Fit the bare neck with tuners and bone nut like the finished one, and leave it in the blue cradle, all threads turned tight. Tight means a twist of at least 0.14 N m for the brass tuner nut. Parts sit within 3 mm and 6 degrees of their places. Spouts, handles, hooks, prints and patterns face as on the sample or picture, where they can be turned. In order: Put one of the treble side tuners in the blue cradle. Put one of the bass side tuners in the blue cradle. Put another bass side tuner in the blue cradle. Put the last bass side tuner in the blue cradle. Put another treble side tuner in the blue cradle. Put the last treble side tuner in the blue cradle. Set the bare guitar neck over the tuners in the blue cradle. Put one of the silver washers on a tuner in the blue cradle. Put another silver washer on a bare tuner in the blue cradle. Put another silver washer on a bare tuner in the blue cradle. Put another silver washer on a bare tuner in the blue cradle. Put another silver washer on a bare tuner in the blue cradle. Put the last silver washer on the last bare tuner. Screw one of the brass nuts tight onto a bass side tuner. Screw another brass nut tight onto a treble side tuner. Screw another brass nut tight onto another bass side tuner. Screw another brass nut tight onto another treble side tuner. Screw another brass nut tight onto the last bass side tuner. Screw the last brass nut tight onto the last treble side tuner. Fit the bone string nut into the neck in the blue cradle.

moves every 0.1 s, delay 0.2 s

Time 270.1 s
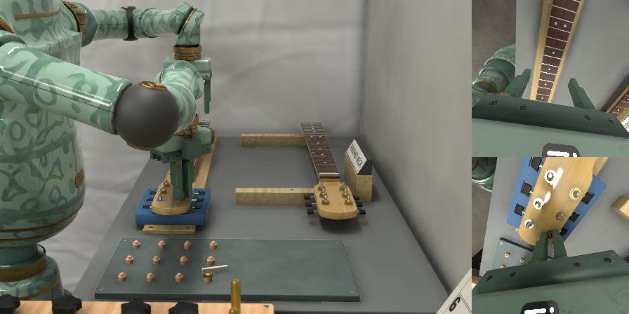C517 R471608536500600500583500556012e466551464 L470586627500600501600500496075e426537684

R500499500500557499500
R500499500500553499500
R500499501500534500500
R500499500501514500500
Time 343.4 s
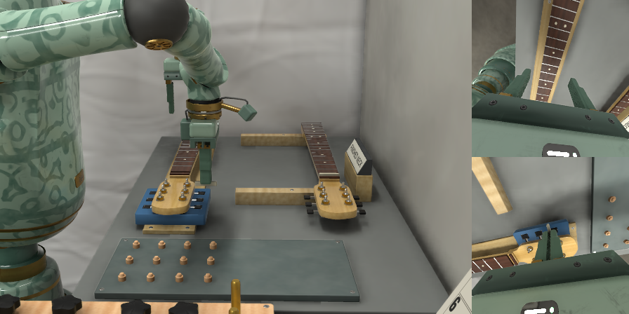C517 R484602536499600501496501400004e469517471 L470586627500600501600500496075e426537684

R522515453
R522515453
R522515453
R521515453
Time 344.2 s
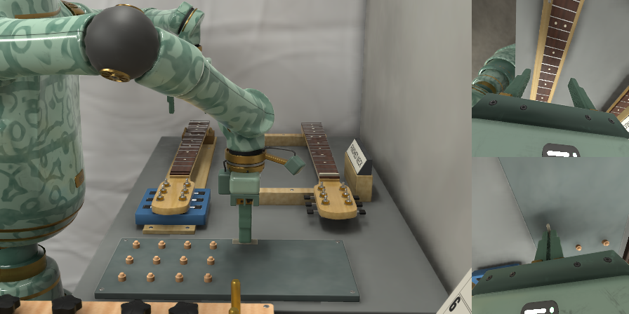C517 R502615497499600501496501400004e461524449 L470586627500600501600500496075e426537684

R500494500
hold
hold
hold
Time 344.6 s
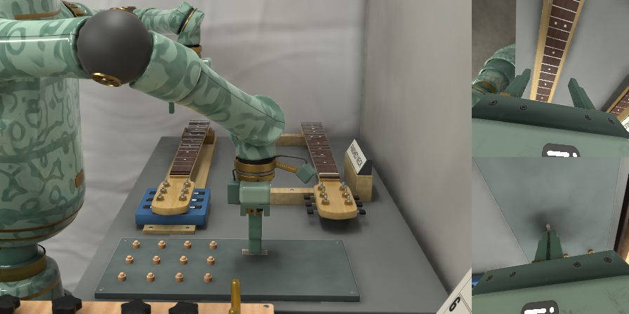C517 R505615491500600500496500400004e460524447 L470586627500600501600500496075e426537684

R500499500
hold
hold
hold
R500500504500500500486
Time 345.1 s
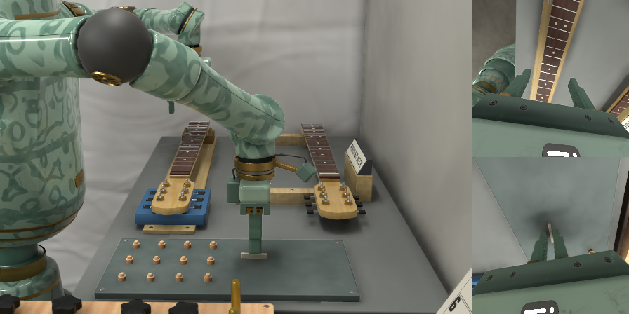C517 R505615491500600500496500400014e460524447 L470586627500600501600500496075e426537684

R500500509
R500500511
R500500510
R499503507
R499506502
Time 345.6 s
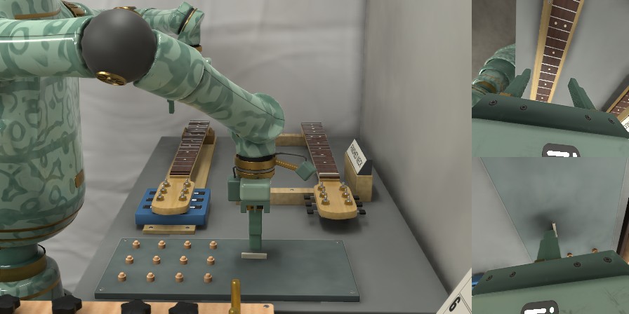C517 R505615494500600500496500400000e461524449 L470586627500600501600500496075e426537684

R499505497
R500502494
R499499491
R499497490500500500530
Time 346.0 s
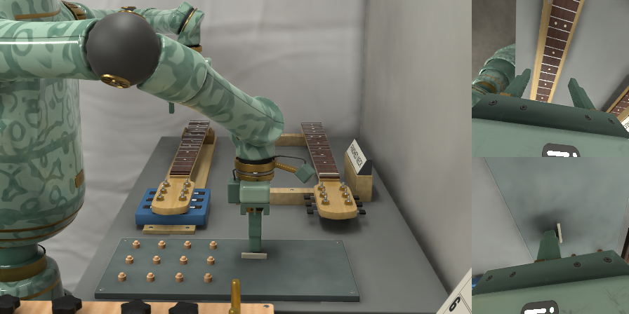C517 R505617495500600500496500400000e462526450 L470586627500600501600500496075e426537684

R499492494
R500486498
R500482500
R500483500
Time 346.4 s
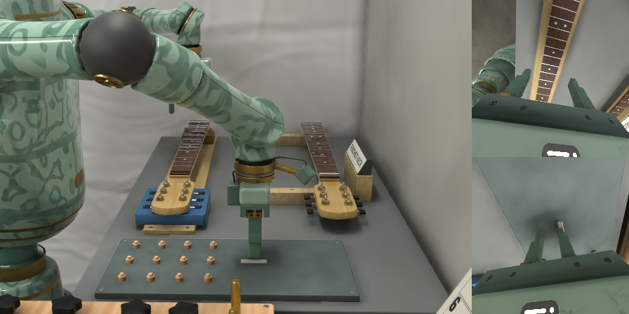C517 R505616492500600500496500400030e460525447 L470586627500600501600500496075e426537684

R499489500
hold
hold
hold
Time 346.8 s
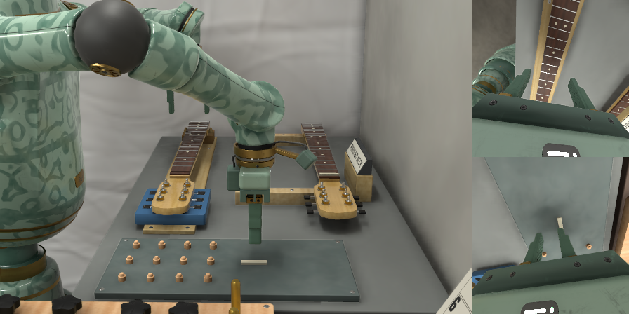C517 R505610492500600500496500400030e459521446 L470586627500600501600500496075e426537684

R500500500500522500500
R500500500500544500500
R499500499500554500500
R499500499500554500500
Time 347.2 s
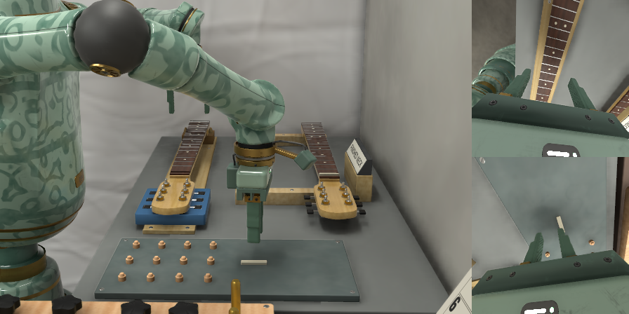C517 R505610492499600500476500403030e459521446 L470586627500600501600500496075e426537684

R499499500501554500500
R500499500500555499500
R500500500500555499500
R499501499500551500524
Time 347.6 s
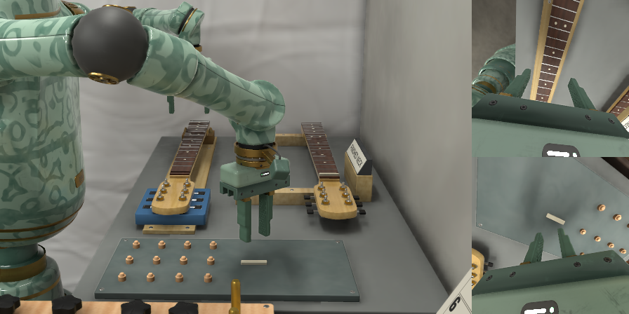C517 R505610492499600500415499448030e459524445 L470586627500600501600500496075e426537684

R498507493500533500500
R498513487500513500500
R499519488
R499521494
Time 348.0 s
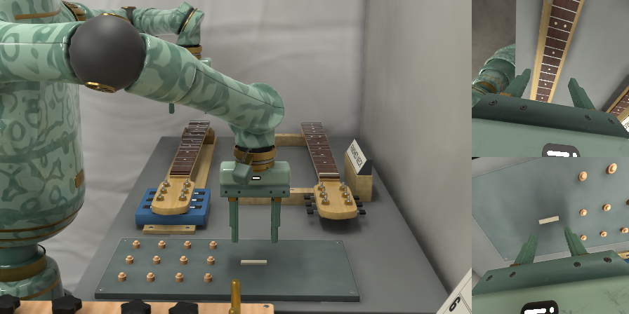C517 R504612490500600500400500504054e458526444 L470586627500600501600500496075e426537684

R499515499
R499507500
hold
R500500500
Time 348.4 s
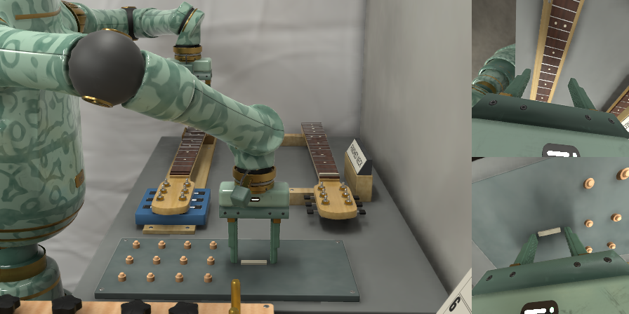C517 R504619488499600500400499504054e458530443 L470587627500600501600500496075e426537684

R500500500500500500460
R500500500500500500460
R500500500500500500460
R500500500500500500490
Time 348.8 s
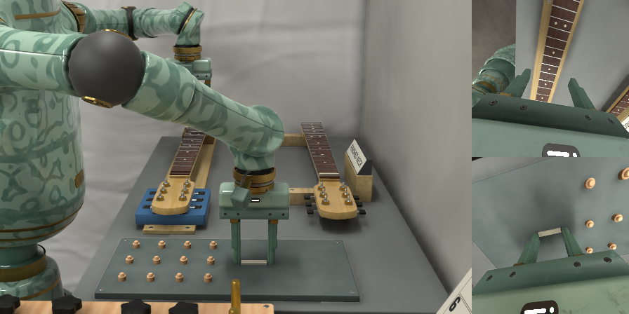C517 R504619488499600500400499504042e458531443 L470586627500600501600500496075e426537684

R499500500500500500490
R499500500500500500490
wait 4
R500485500
R499469501
R494457505
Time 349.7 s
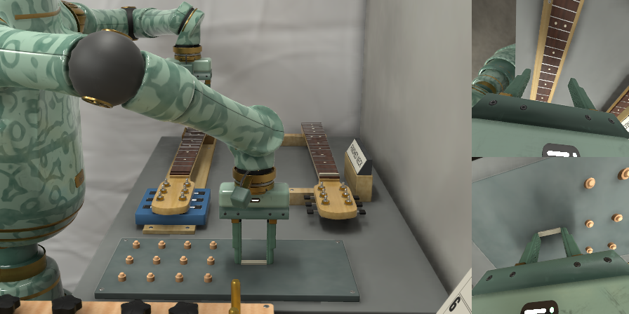C517 R504619488499600500400499504041e458531443 L470586627500600501600500496075e426537684

R486457511
R477468521
R469482529
R464493534
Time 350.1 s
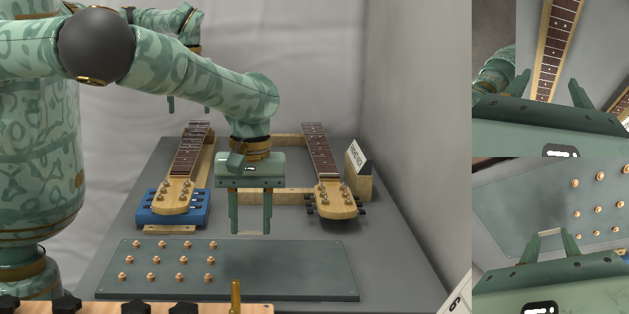C517 R502604490500600500400500504041e455522441 L470586627500600501600500496075e426537684

R462497535
R462499535
R462500535
R462500535e512498518
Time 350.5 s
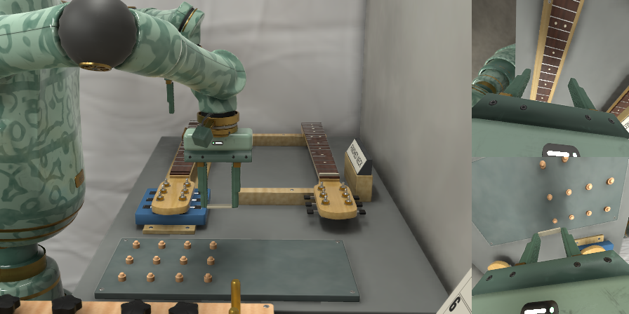C517 R488599503500600500400500504041e456519443 L470587627500600501600500496075e426537684

R463501534
R467503531
R473506525502500500500
R484506516509500500500
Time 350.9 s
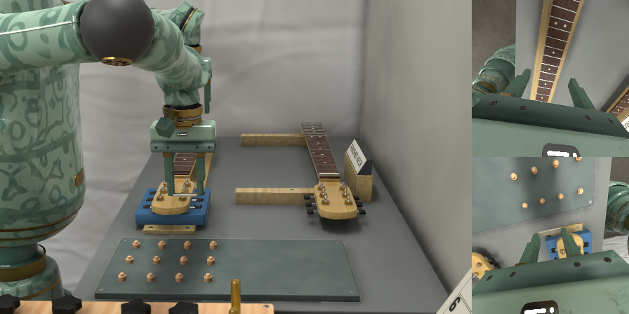C517 R473599517500600500400500504041e461519451 L470586627500600501600500496075e426537684

R494504508516499500500
R500503504520500500500
R501503504520500499500
R500502505520500499500
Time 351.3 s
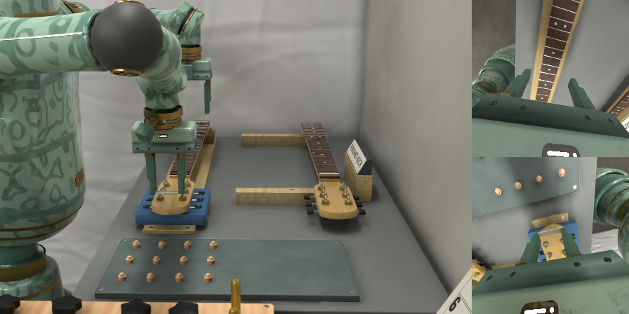C517 R465601525500599511400499504041e462524450 L470587627500600501600500496075e426537684

R500501505520500499500
R500501504520500499500
R500501504520500499500
R500501504520500499500
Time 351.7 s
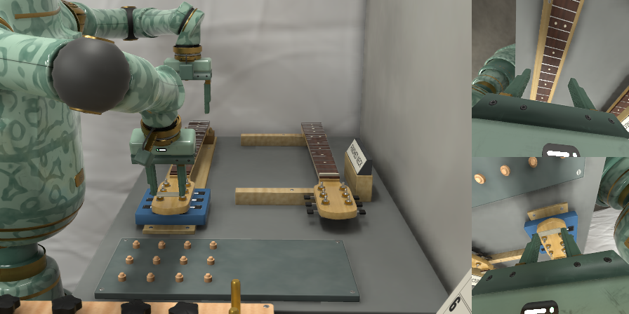C517 R465602527501592539400499504041e453533437 L470586627500600501600500496075e426537684

R499501504520500500500
R499500504520500500500
R499500504520500499500
R500500504520500499500
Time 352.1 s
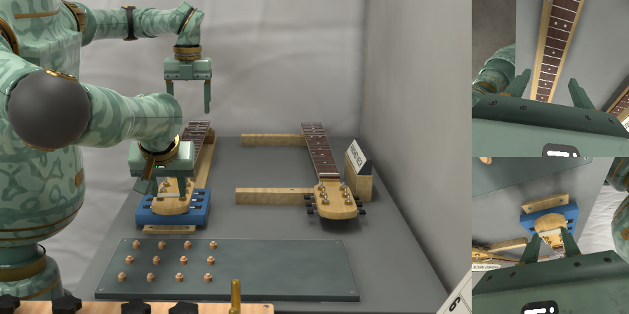C517 R465603529502578563400499504041e442541428 L470586627500600501600500496075e426537684

R500500503520500499500
R501500503520500499500
R500500502520500499500
R499500502520500500500
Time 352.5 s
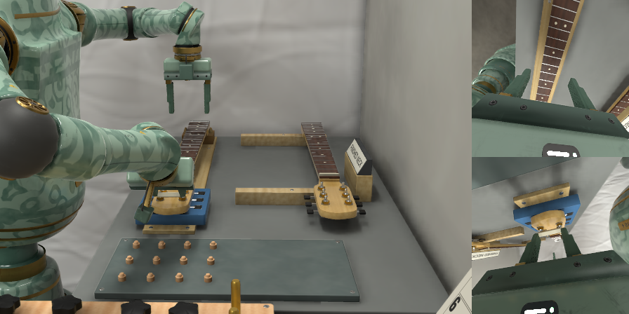C517 R465603531503557582400499504041e433549424 L470586627500600501600500496075e426537684

R499500502519500499500
R500504502515500499500
R500509501509501499500
R499508501
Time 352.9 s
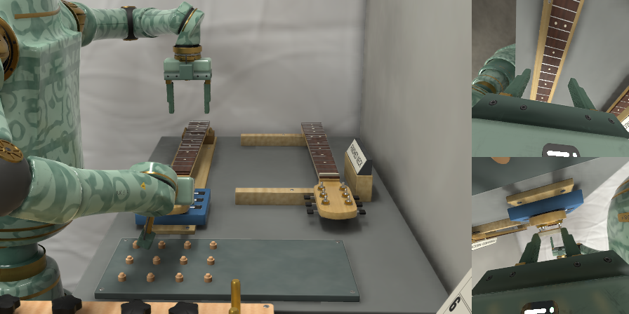C517 R466603531503532595400499504041e424561423 L470586627500600501600500496075e426537684

R499505500501500500500
hold
hold
hold
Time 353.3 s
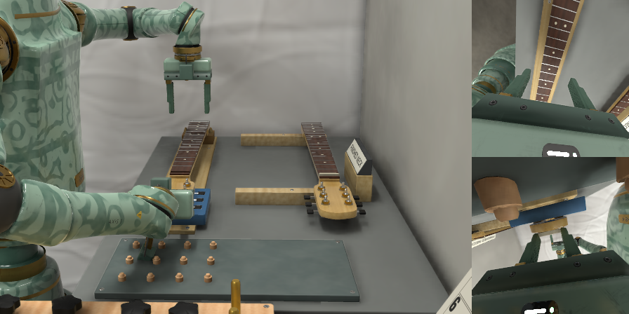C517 R466606531504524597400499505041e421567425 L470586627500600501600500496075e426537684

R499499500500500500513
hold
R500500500
hold
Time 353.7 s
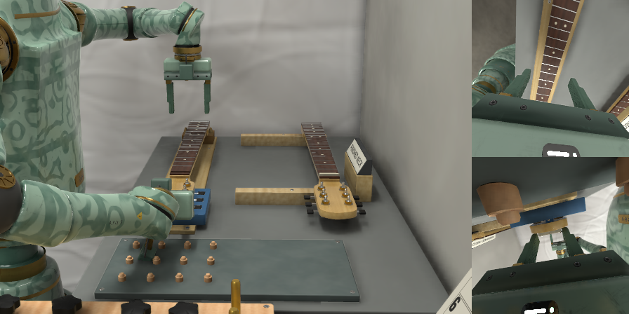C517 R466606531504524597400499504054e421567425 L470586627500600501600500496075e426537684

R500496497499500500500
R499490490
R499487487494500500500
R499489490487499500500
R499492495482499500500
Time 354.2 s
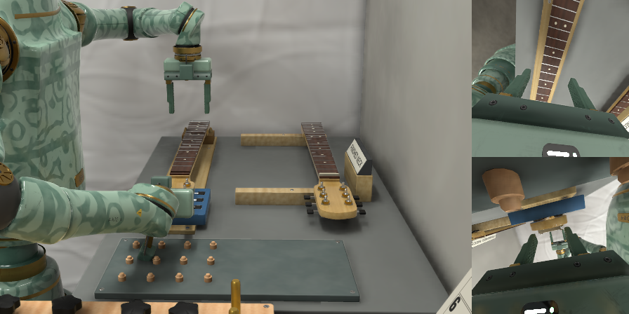C517 R466604530504525597400499504054e421565424 L470587627500600501600500496075e426537684

R500495498480500501500
R500496500480500501500
R500496500480500501500
R499496499480500501500e524473507
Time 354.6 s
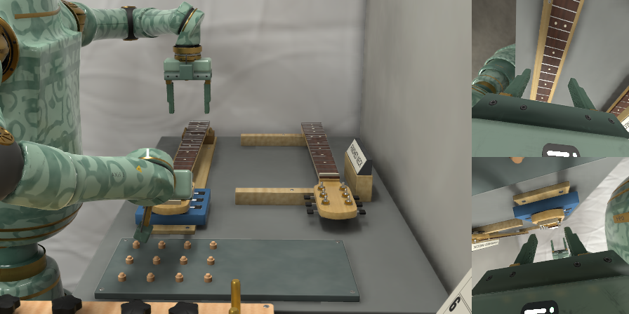C517 R465601527503546589400500504054e426553421 L470587627500600501600500496075e426537684

R500496498479500501500e524476509
R500496499479500501500
R501496499479501500500
R500495498480501500500
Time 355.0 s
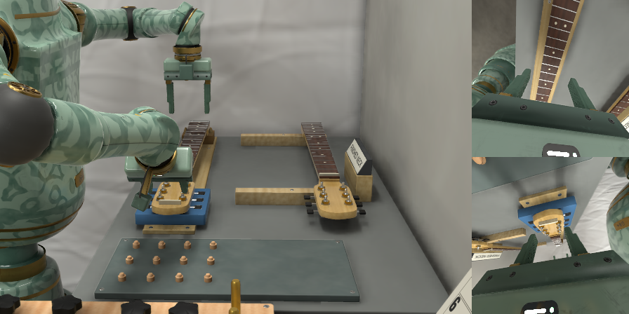C517 R465600527502569572400499503054e435542423 L470586627500600501600500496075e426537684

R500494497480500501500
R500494498480500501500
R500494498479500501500
R499494498479500501500
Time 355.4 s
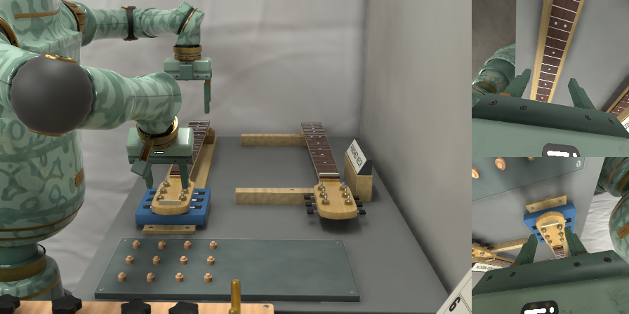C517 R465598526501587549400499504054e446535430 L470586627500600501600500496075e426537684

R499494498480500501500
R500493498480500500500e523472535
R499492497480500500500e520470539
R499493498484500500500e514477531
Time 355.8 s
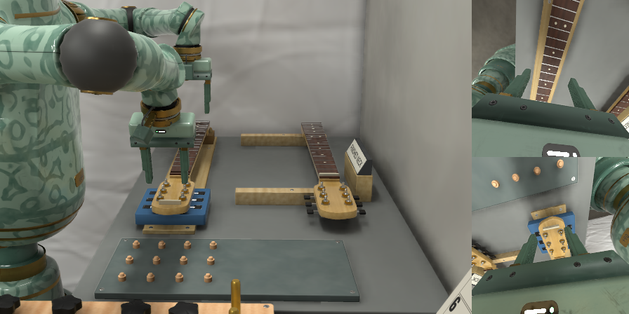C517 R465596525500598522400499504054e457525443 L470586627500600501600500496075e426537684

R499497499492500501500 Le500503500
hold
R500500499
hold
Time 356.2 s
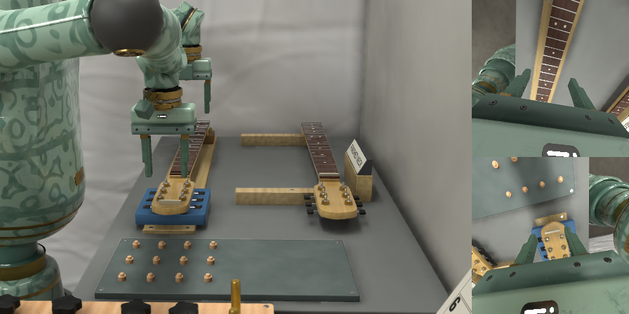C517 R465593524500600500400500504054e463517454 L470586627500600501600500496075e426537684

hold
R499500500500521500500
R500500500500543500500
R500500500500554500500
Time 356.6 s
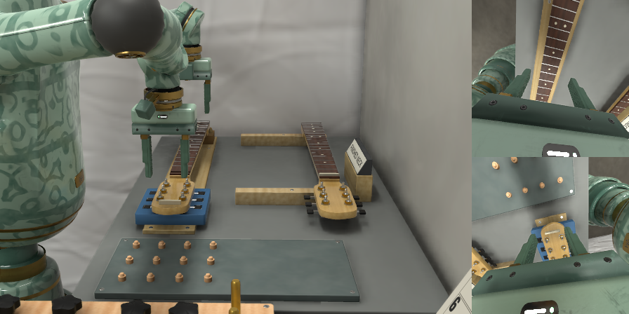C517 R465593524499600500400499504054e463517454 L470586627500600501600500496075e426537684

R500500500500555500500
R499500500500554500500
R499500500500554500500
R499500500500555500500
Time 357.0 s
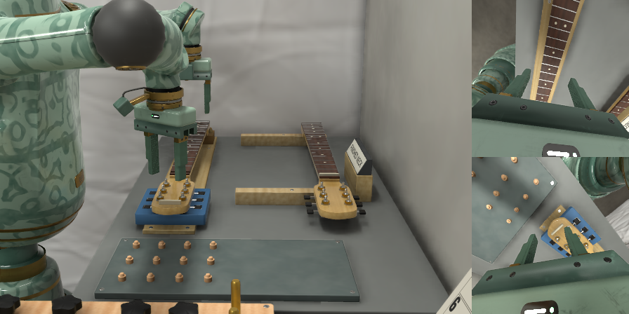C517 R465593524499600500425499567054e463522453 L470586627500600501600500496075e426537684

R499501501500551500466
R500509506500533500500
R500517512
R500522515
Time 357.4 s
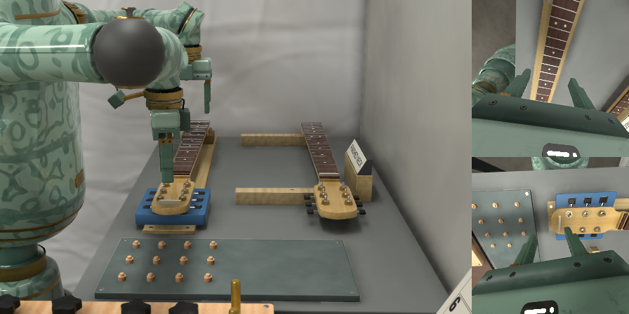C517 R465594524499600501493499600052e463528452 L470586627500600501600500496075e426537684

R500521514
R499514508
R499505502
hold
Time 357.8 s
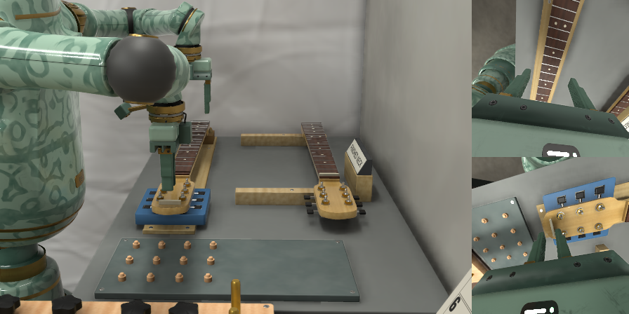C517 R465602530499600500504500600020e466534458 L470587627500600501600500496075e426537684

hold
R500508500500501500500
R501515500
R500513500
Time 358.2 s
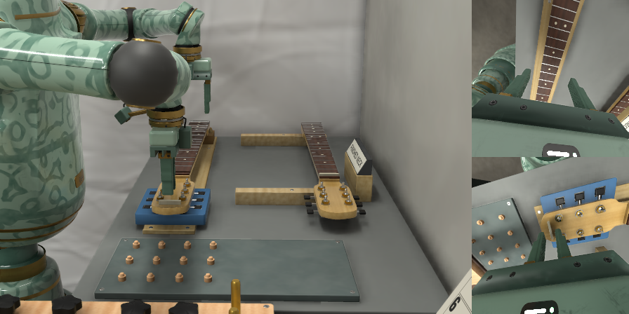C517 R465603530499600501504499600020e467535458 L470586627500600501600500496075e426537684

R500506500
hold
hold
R500499500500500500480
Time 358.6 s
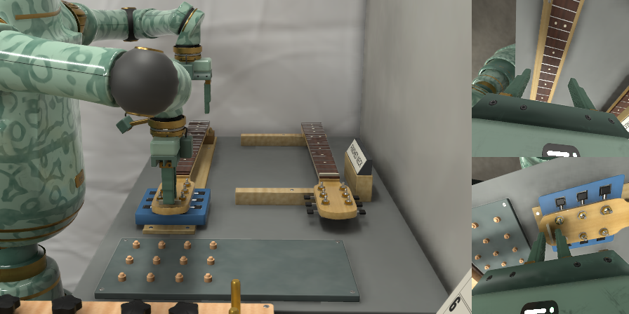C517 R465608530499600501504500600020e467538459 L470586627500600501600500496075e426537684

hold
hold
hold
hold
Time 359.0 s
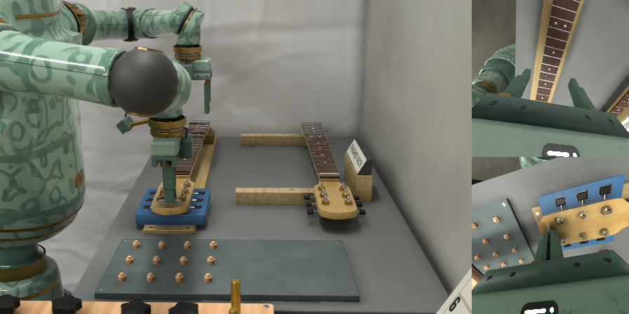C517 R466608530499600500504500600004e467538459 L470586627500600501600500496075e426537684

hold
R499484500
R499470505
R500475523e509483522
R501490542
R503499553
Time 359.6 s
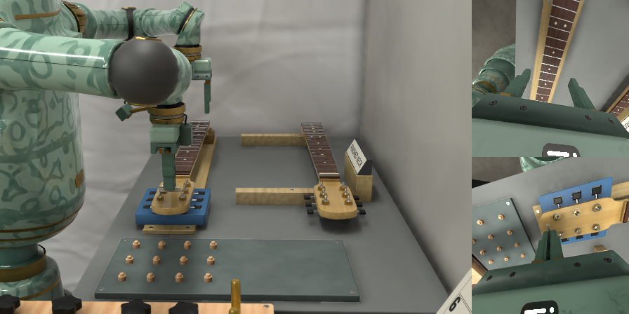C517 R466600532500600501505499600004e467534459 L470586627500600501600500496075e426537684

R502501555
R501502554
R501502552
R502506547
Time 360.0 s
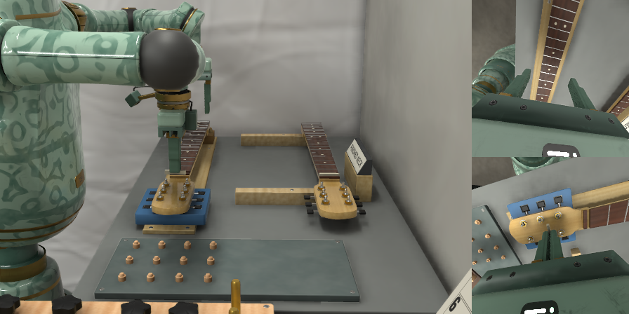C517 R467600553499600500504500600004e472533479 L470587627500600501600500496075e427537684

R501509537
R500507521501499499500
R500502507
hold
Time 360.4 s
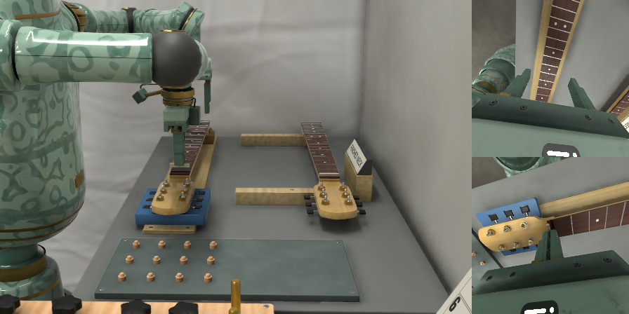C517 R467602571499600500504500600004e473535498 L470587627500600501600500496075e427537684

hold
R500500500
hold
R500502500
R500506499
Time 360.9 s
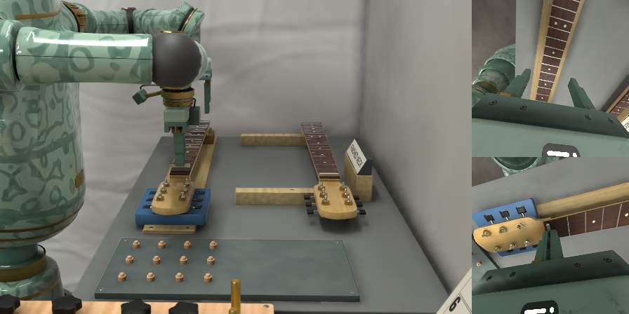C517 R467602572500600501504499600004e472536500 L470587627500600501600500496075e426537684

R500507499
R500506500
hold
R499501501
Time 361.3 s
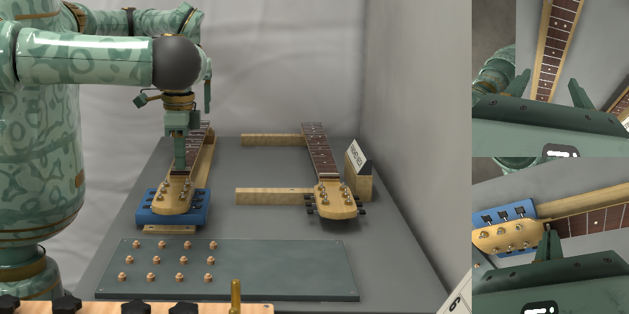C517 R467605571500600501504499600004e472537500 L470587627500600501600500496075e426537684

R499500500
R499501500
hold
R500501500
R500501500
